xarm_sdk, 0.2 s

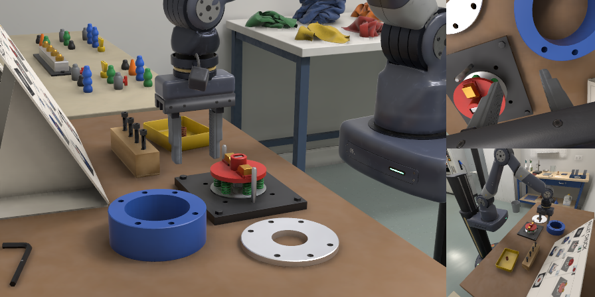R 543 29 963, -1 -1 -100, 99 -14 -1, 50. Base. Camera 1043 947 1329, -48 -81 -33, -86 51 0
arm.set_servo_cartesian([542.9, 28.9, 963.0, -179.5, 0.5, 82.1])
arm.set_gripper_position(390)
base.move(0.0, 0.0, 0.0)

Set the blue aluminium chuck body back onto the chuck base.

arm.set_servo_cartesian([584.7, 52.0, 963.0, -179.6, 0.0, 82.6])
arm.set_gripper_position(444)
base.move(0.0, -0.1, 0.0)
